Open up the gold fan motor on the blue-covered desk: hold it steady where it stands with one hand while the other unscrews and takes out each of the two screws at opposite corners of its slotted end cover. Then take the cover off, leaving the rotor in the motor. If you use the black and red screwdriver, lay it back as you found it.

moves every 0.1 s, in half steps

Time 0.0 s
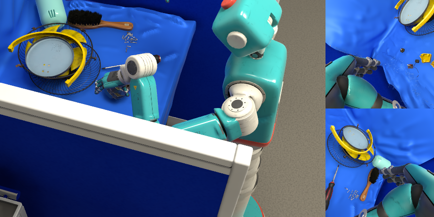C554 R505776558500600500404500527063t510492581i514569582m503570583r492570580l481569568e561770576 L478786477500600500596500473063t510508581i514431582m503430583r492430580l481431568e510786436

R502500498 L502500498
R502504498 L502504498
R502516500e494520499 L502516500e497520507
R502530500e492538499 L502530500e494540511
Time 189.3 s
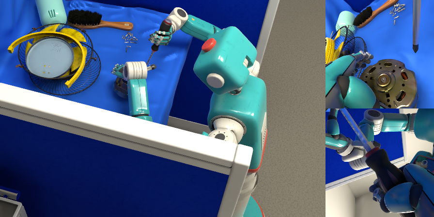C554 R503812550417462459543504410000t509533577i514531580m503525576r492531578l481531571e571843576 L486846534511599506560498420063t510522573i514417573m503416574r492416572l481422560e505832470

Lt500497502i500505504m500505504r500505504l501504504
Li500505503m500505503r500505503l500504504
Li500506504m500506504r500505503l500505504
Lt500497502i500506504m500506503r500505503
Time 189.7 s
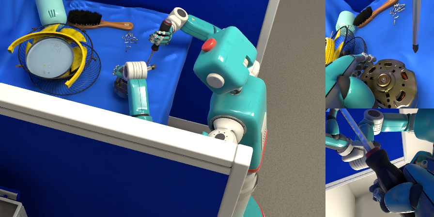C554 R503812550417462459543504410000t509533577i514531580m503525576r492531578l481531571e571843576 L486846534511599506560498420063t510519575i514423578m503422579r492422575l481427565e505832470

Lt500497502i500505503m500505503r500504503l500507505
Lt500496503i500507504m500505503r500504503
Lt500496502i500507503m500505502r500505503
Lt500495502m500505502r500506502l501503502
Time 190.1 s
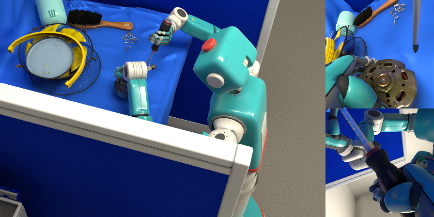C554 R503812550417462459543504410000t509533577i514531580m503525576r492531578l481531571e571843576 L486846535511599506560498420063t510514578i514430582m503428582r492427579l481433569e505832470

Lt500496502i500501500m500505501r500506501l501504502
Lt500496502i500499500r500501500
Lt500499501m500504501r500499500l500504502
Lt500500499i500499499m500506500r500498500l500504502
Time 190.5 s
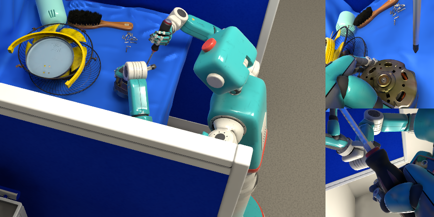C554 R503811550417462459543504410000t509533577i514531580m503525576r492531578l481531571e571843576 L486846534511599506560498420063t510512580i514429581m503432583r492427579l482437571e505832470

Lt500496501i500502501m500501500r501500500l500499500
Lt499485503i500508502m500503500r500502501
Lt499475504i500512503m500505501r500504501
Lt500472503i499514503m500509501r500504501
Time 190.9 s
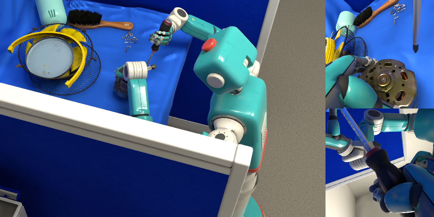C554 R503811550417462459543504410000t509533577i514531580m503525576r492531578l481531571e571843576 L486846534511599506560498420063t510508581i514431582m503432583r492427579l482437570e505832470

Lm500510500r500505501
Li499514503m500511500
hold
Lr500503501
L502502498
hold
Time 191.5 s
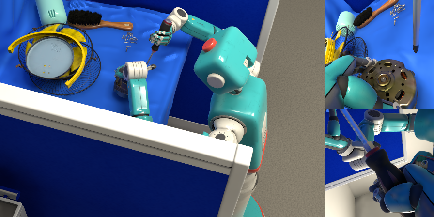C554 R503811550417462459543504410000t509533577i514531580m503525576r492531578l481531571e571843576 L486846534511599506560498420063t511508581i514430582m503432583r492429579l482437570e505832470

R503500493500502500500 L502502498500502500500
R504500489500504500500 L501500496500508500500
R507500483500508502500 L499500496500514500500t499475502i500515503
R508500476503510504500 L499500494500518500500
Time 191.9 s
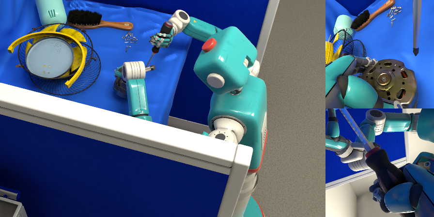C554 R504812547416461462539505408000t509533577i514531580m503525576r492531578l481531571e573844576 L486845534511599505554498416063t513508581i514430582m503432583r492429580l482437570e505832470

R509500472505512503500 L499500492500522500500t495475502
R509500468507514505500 L496500490502526500500r500505501
R506500464509514505500 L494500491502530500500
R504500463509514503500 L494500491500532500500t494475501
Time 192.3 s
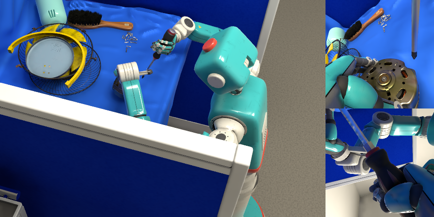C554 R505812541414460469530510405000t509533577i514531580m503525576r492531578l481531571e576844576 L485845533512599503537498407063t513509581i514431582m503432583r492431580l482437570e505831470

R502502463509514503500 L494502491500532502500
R502502463509514503500 L494502491500530502500t493474501
R500500464508512501500 L495504493500528500500
R497500468508510501500 L495504493500526500500t492475501
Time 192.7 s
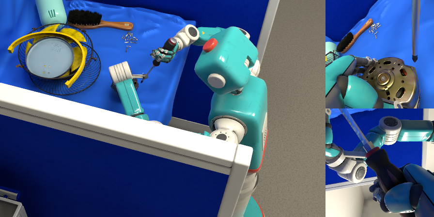C554 R505813534412461475520516403000t509533577i514531580m503525576r492531578l481531571e578841577 L484845532512599500516498401063t513508581i514430582m503432583r492431580l482437570e505830471

R497500472508510501500 L495504493502524500500
R498500476506508501500 L495506495502520500500t491475501i500516503r501503501
R501498482504504501500 L499504496500514500500t496476501i500515503m500512500r501505501
L501504496
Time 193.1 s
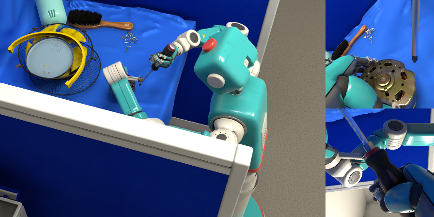C554 R504813530411461478515520403000t509533577i514531580m503525576r492531578l481531571e577837579 L483845531512599499504498400063t509508581i515431582m503431583r492430579l482437570e505828472

R502500498502500500500
hold
R502498498
Lt497477502i499515503
Ri499484490
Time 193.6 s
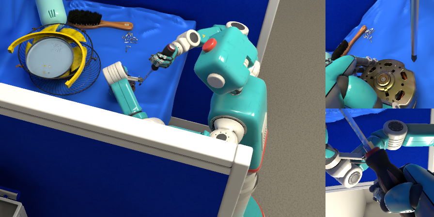C554 R504813530411461477515521403000t509533577i514531580m503525576r492531578l481531571e576837579 L483845531512599499504498400063t509508581i515430582m503431583r492430579l482437570e505828472

R500502498502500500500
R493506495506500499500 Lt498476502
R489510494508498499500
R489514496506498501500
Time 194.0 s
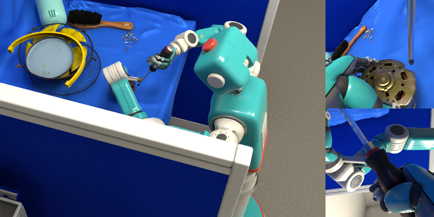C554 R502815529411462475516524404000t509533577i514531580m503525576r492531578l481531571e575837579 L483845531512599499504498400063t509508581i514431582m503431583r492430579l482437570e505828472

R491518497504496501500
R493516495504496499500 Lt499476502
R495512497
R499504496502498500500
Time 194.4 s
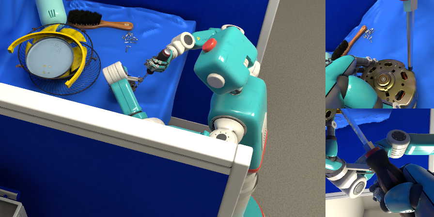C554 R500818529411463473518526405000t509533577i514531580m503525576r492531578l481531571e573840578 L483846531512599499504499400063t510508581i514431582m503431583r492430579l482437570e505828472

R502500498
hold
Lt500477502i498515503
hold
L504502497500500500500
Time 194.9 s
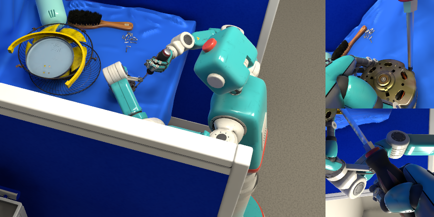C554 R500818529412463472519527405000t509533577i514531580m503525576r492531578l481531571e573840578 L483845531512599499503499400063t510508581i514430582m503431583r492430579l482437570e505828472

hold
hold
R502500500498500500500
R500502502
R500504500498500500500
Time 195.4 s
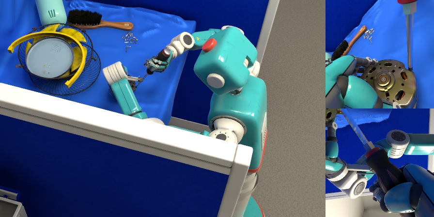C554 R500818530412462472519526405000t509533577i514531580m503525576r492531578l481531571e573841578 L483845531512599499503499400063t510508581i514431582m503432583r492430579l482437570e505828472

R500504498
hold
L501504496
hold
hold
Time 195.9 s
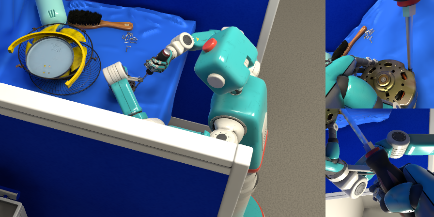C554 R500819530412462473519525405000t509533577i514531580m503525576r492531578l481531571e573841577 L483845531512599499503499400063t510508581i514431582m503432583r492430579l482437570e505828472

R500502498500498500500
R499502496502494502500
R501502496506490501500
R501502494510484500500
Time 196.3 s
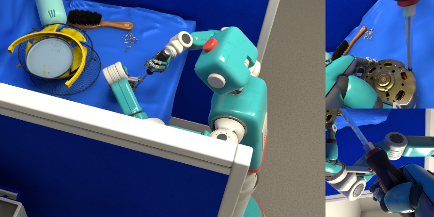C554 R500819529413463468522527406000t509533577i514531580m503525576r492531578l481531571e572842577 L483845531512599499503499400063t510508581i514431582m503432583r492430579l482437570e505828472

R501502492510480500500
R501502492513478502500 Lt499478502m500513501r501506502
R501502494513476502500
R503502491514474502500
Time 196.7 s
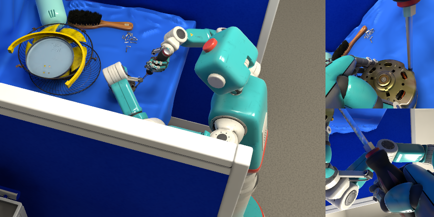C554 R501819528419466453536535413000t509533577i514531580m503525576r492531578l481531571e568842576 L483845531512599500503499400063t511508581i514431582m502432583r492431580l482437570e505828472

R503502491514474502500 Lr501505501
R503502491514474502500
R503502493513474502500l502497499 L504504497t496478502m501512500r501504501
R503502493508482501500
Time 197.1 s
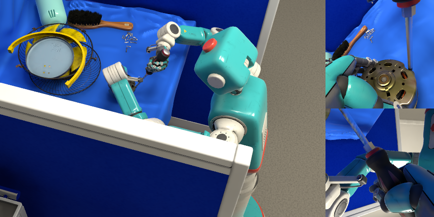C554 R501820526430471435551543426000t509533577i514531580m503525576r492531578l482531571e563841576 L483845531512599500504499400063t512508581i513431582m502432583r492431580l482437570e505828472

hold
hold
Lt495479502i500515503
R502502498500496502500
R501502496504488501500
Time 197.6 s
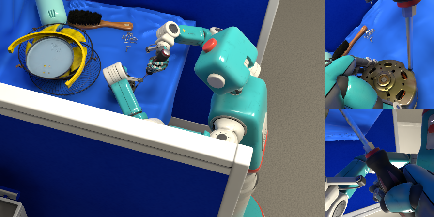C554 R502820526431472434552544427000t509533577i514531580m503525576r492531578l482531571e562841575 L483845531512599500504499400063t511508581i513431582m502432583r492431580l482437570e505828472

R503502495509480503500
R505504493513474502500
R507506493514470502500
R505506493515468504500
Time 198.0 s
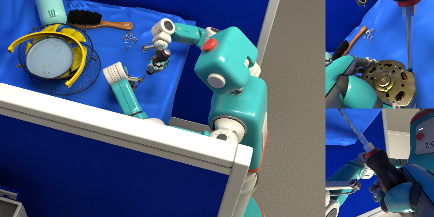C554 R503820525441476423561549438000t509533577i514531580m503525576r492531578l482530571e557839574 L483845531512599500504499400063t509508581i514431582m503432583r492430580l482437570e505828472

R507506493515468504500
R507506495515470504500
R507506495515470504500
R505506495514470502500
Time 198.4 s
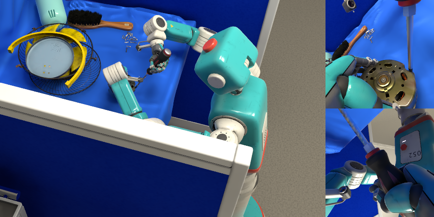C554 R505821524462486409572557461000t509533577i514531580m503525576r492531578l482530571e550837572 L483845531512599500504499400063t509508581i514431582m503432583r492430580l482437570e505828472

R506504497513472502500
R506504497511476502500
R506506497508482501500t508522484l501499499
R503504495504488501500 Lt499479502
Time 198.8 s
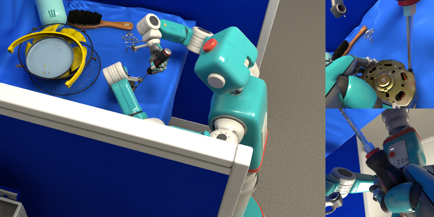C554 R507822524478493403577561478000t509533577i514531580m503525576r492531578l482530571e546835570 L483845531512599500504499400063t509508581i514431582m503432583r492430580l482437570e505828472

hold
hold
R502500498
R504494497500502498500 Lt500485502i499512502m500509500r500504501
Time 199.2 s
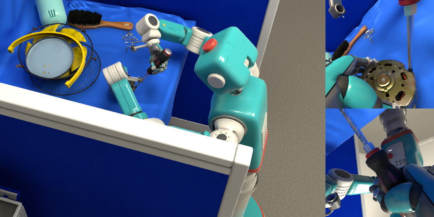C554 R507822524479494402577561480000t509533577i514531580m503525576r492531578l482531570e545834569 L483845531512599500504499400063t509508581i514431582m503432583r492430580l482437570e505828472

R503486491499508496500 Lt500495501i500504501m500503500r500501500
R504478487497516496500 Lt499501500i500499500m500499500r500499500
R507474491491524497500 L501500496503498493500t499503499i500497498m500497499r500497499l500497499
R510474498487528498500 L499496494506494489500t499505498i500496497m500495498r500495498l500496498
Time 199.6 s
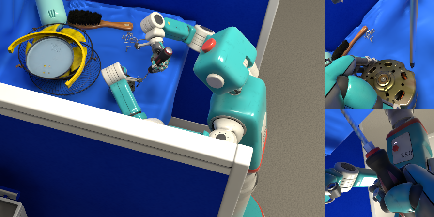C554 R507818523466491406575558467000t509533577i514531580m503525576r492531578l482531570e548834571 L483845531515599501504500400063t510511580i514429581m503429582r492428579l482435570e505828472

R508480501486530498500l499498500 L497494492508492485500t499511494i500486490m500485490r500487492l498483487
R504488499484530501500 L494494491509490480500t500517486i500484489m500483488r500484489l498482485
R502492500484530501500 L492496489512488476500t499512489m500488491r500489492l498486487
R498494502484532501500 L490498488514486473500t499505494i500495496r499494495
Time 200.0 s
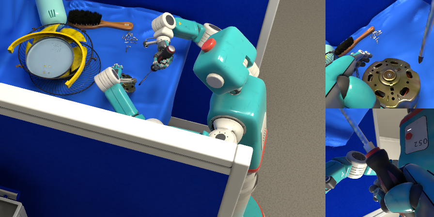C554 R507815524448482416567553448000t509533577i514531580m503525576r492531578l482531571e555836575 L481845530528596508512505401063t510524571i514414571m503413572r492414570l480419556e505829471

R496496503484532501500 L490500488513486471500t500501498
R498498502484530501500 L488504488515484471500
R498498502482530501500 L488508488517484469500t501500500
R499496504482530501500 L490512488517484469500
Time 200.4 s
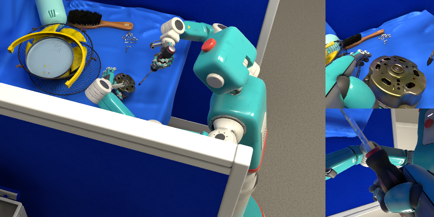C554 R505814525431472433552545427000t509533577i514531580m503525576r492531578l482531571e564838577 L478845529546586523525512404063t510525570i514413570m503412571r491412568l479417554e505830470

R499496504484530499500 L492514489515484469500
R499498504484532499500 L494514491515484469500
R499498504484532501500 L499514492515484471500
R497498505484530501500 L503514493514486473500
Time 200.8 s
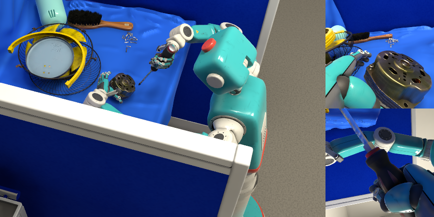C554 R504814527417464458531534411000t509533577i514531580m503525576r492531578l482531571e571838578 L477848528562568540540516410063t510525570i514413570m503412571r491412568l479417554e505834470

R496498503488524500500 L505514495512488476500
R498500502490518500500 L508512497510490478500
L508510499509490482500
R502500498498504500500 L508506499508492486500
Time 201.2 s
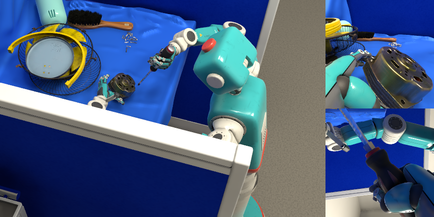C554 R503814528413462469521528406000t509533577i514531580m503525576r492531578l482531571e574837579 L477851528568555549549515414063t510525570i514413570m503412571r491412568l479417554e507838468

hold
hold
L506498497
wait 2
L508496497498500498500
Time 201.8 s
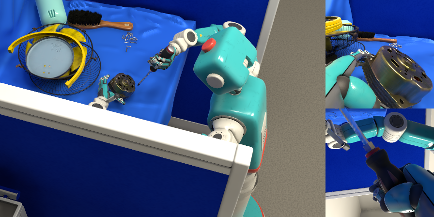C554 R503814528412462470520528406000t509533577i514531580m503525576r492531578l482531571e574837579 L477851528568553550550515415063t510525570i514413570m503412571r491412568l479417554e507840468

L510494496496502499500t500498502i500505504m500505504r500505504l501504505
L510494496t500496504
Lm500505504r500505504l501504505
Lt500497502i500504503m500505503r500505504l501504504
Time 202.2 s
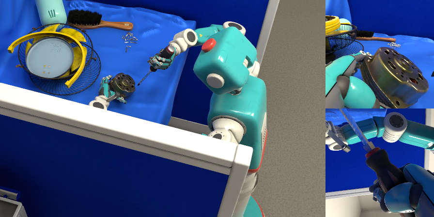C554 R503814528413462470520528406000t509533577i514531580m503525576r492531578l482531571e574837579 L478850528569554549550514414063t510522573i514417574m503418575r491417572l481421559e507840468

Lt500498501i500504503m500505503r500505503l501505504
Lt500498501i500504503m500505503r500505503l501504504
Lt500497502i500504503m500504503r500505503l500505504
Lt500496503i500505503m500504503r500504503l500505504
